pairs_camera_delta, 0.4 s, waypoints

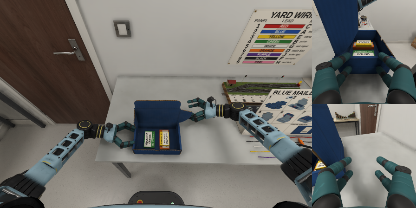R 176 29 725, -88 -2 48, 33 -76 57, 55, tips 18 -35 131, 19 36 131, -19 35 131, -19 -35 131. L -119 159 683, 96 18 23, -2 81 -59, 60, tips 19 39 131, 19 -37 131, -19 -38 131, -19 38 131. Base. Head 1 53. Camera 1502, 0 -60 -80

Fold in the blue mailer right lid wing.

R: position x=-30 y=+48 z=-35 rotation rx=+0.1 ry=-8.0 rz=-11.6 grip=-1 thumb thumb_x=+0 thumb_y=+0 thumb_z=+0 index index_x=+0 index_y=-1 index_z=+0 middle middle_x=+0 middle_y=+0 middle_z=+0 ring ring_x=+0 ring_y=+0 ring_z=+0 | L: position x=-1 y=+6 z=+5 rotation rx=-0.9 ry=-1.1 rz=+0.5 grip=+1 thumb thumb_x=-2 thumb_y=-2 thumb_z=+0 index index_x=+0 index_y=-1 index_z=+0 ring ring_x=+0 ring_y=+0 ring_z=+0 | base forward=+0 left=+0 turn_left=+0.0
